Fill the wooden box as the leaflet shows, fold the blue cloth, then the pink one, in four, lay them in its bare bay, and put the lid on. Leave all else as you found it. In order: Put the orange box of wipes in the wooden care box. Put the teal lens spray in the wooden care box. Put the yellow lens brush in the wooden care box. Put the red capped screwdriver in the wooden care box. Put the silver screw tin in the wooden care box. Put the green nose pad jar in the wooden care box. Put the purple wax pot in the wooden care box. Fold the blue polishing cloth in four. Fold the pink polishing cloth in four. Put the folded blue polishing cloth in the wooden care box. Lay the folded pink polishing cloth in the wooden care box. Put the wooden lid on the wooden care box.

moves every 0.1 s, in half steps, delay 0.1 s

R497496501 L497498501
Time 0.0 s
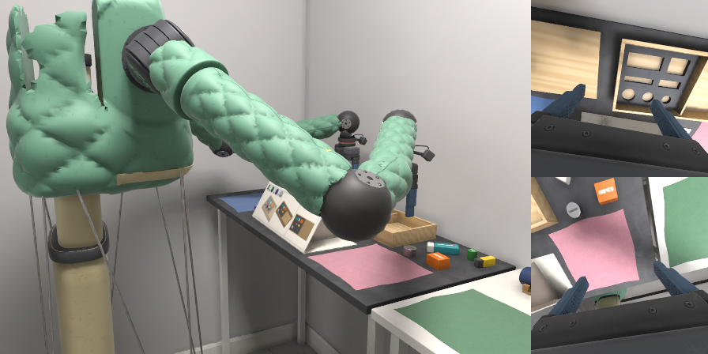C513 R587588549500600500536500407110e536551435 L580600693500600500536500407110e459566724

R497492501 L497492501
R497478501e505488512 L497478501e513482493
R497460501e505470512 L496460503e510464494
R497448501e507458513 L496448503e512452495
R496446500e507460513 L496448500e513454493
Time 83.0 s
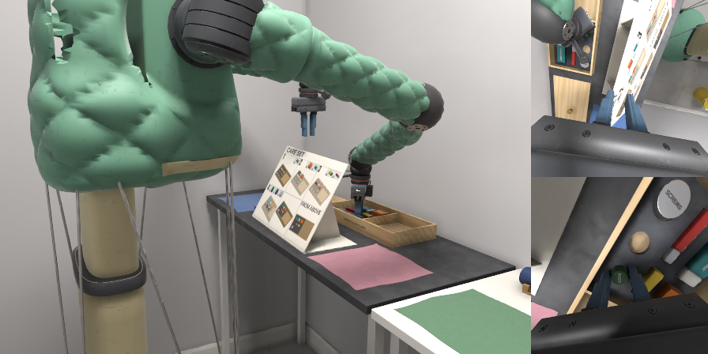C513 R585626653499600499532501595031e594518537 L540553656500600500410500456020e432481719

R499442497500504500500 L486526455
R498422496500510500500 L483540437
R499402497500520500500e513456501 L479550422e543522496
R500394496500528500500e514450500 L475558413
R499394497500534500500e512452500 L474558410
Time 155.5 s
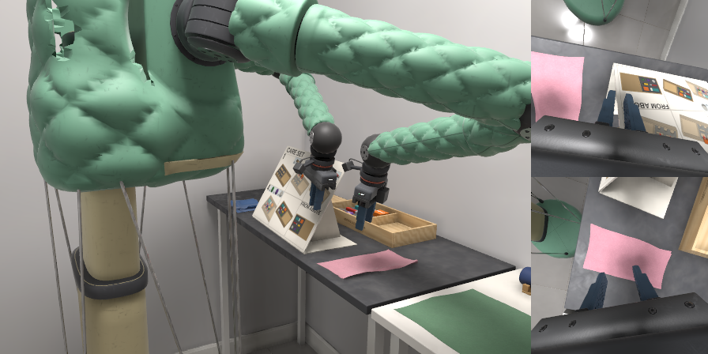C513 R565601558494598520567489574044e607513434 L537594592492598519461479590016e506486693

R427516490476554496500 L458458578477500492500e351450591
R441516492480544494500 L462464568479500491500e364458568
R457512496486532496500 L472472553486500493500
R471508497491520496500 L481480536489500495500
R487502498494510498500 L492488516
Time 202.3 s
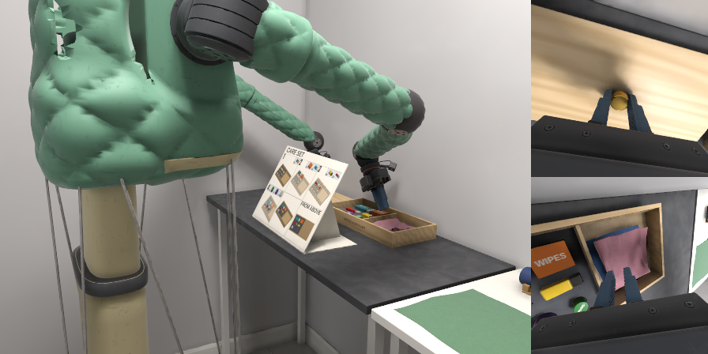C513 R606613640522586455538449423016e591521541 L555622750499600500544500410027e452496714

R527438441529500514500 L536436416e526486498
R528434439531502515500e556484398 L541456402e540492493
R530434441532502516500e549484393 L546462398e546496492
R529434442532500516500 L546470398e553500489
R526434443529500517500 L544474397e558502488
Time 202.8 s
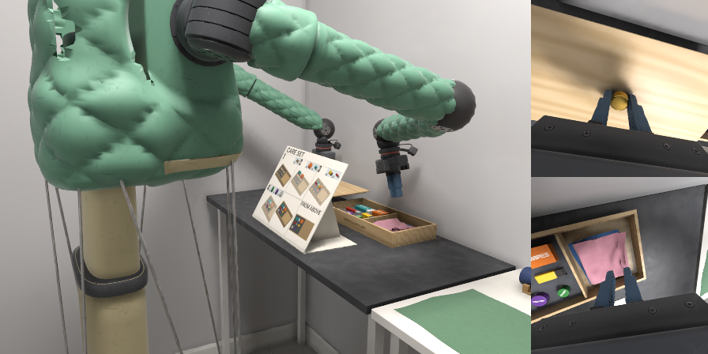C513 R613597625511597480543477413016e608515507 L566609727499600500544501410027e456490714

R520442451524500514500 L543476399e559506486
R518452459521500512500 L545480396e559510484
R512466472514500507500 L546486394e568512480
R506478480509500504500 L546490394e578512477
R502490489505500503500 L545496396500500500500e577516474
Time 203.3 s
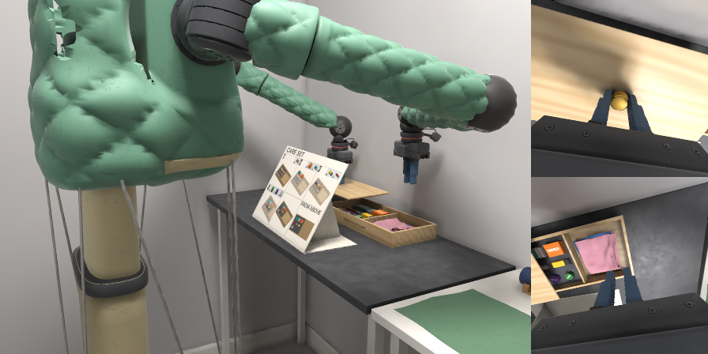C513 R618585615501600499544498410016e612514488 L578606700499600500544500410027e468490711

L545498396e576520471
L544502393e581520467
L544508393e581524465
L545510396e584528460
L543512399e581528457
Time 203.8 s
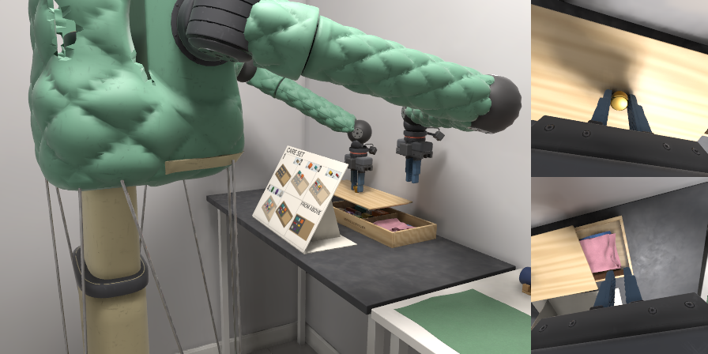C513 R619585614500600500544500410016e612514487 L591608673499600500545501410027e485493704

R497496498 L542512403e580528455
L535512418e572530456
L525506440e558524464
L514502461
L504498483
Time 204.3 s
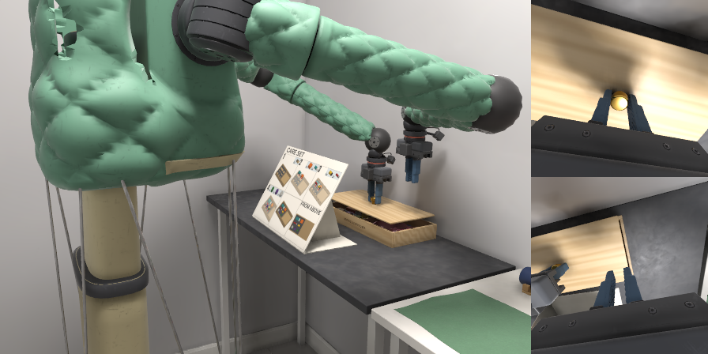C513 R618585614500600500544500410016e612514488 L600612653499600500545501410027e497496697

hold
L498494499500498500500
hold
hold
hold
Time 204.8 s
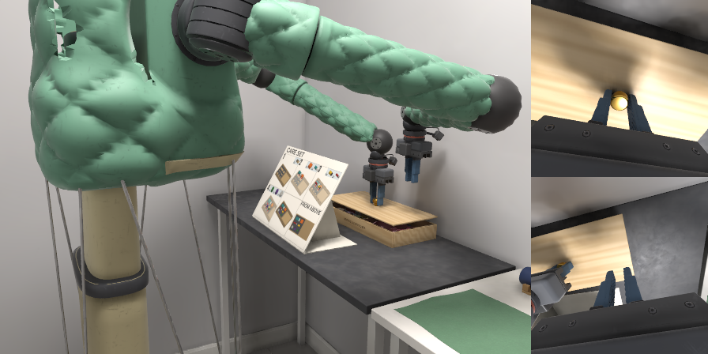C513 R618584614500600500544500410016e612514488 L600613652499600500545500411027e498496697

L498494496
hold
hold
L497494498
hold
hold
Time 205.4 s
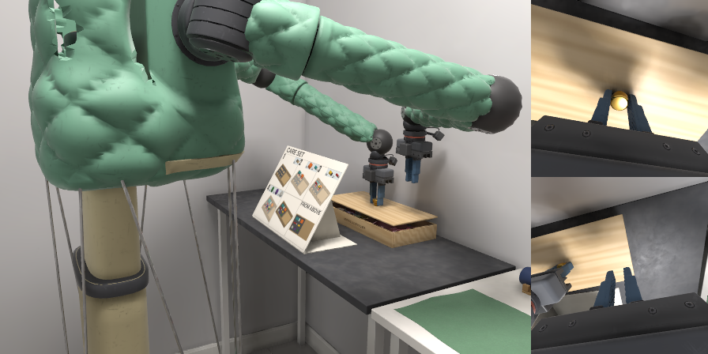C513 R618584614500600500544500410016e612514488 L600613651499600500545500411027e498496697

hold
L499496497
L499502497
L499506497
L499506497500502500500
L499504497
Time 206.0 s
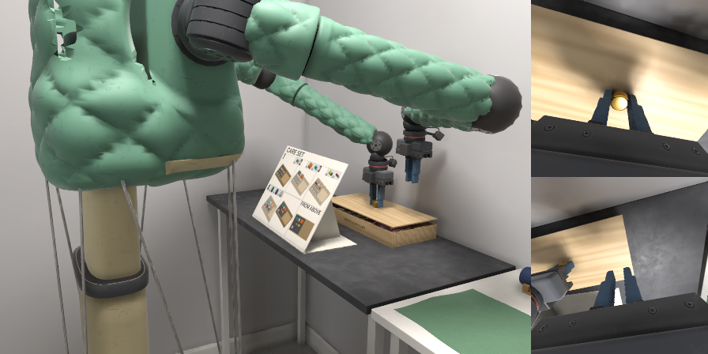C513 R618584614500600500544500410016e612514488 L600615651499600500545500411027e498498696

L498504499
L498504499
L498506499
L499506497
L499506497
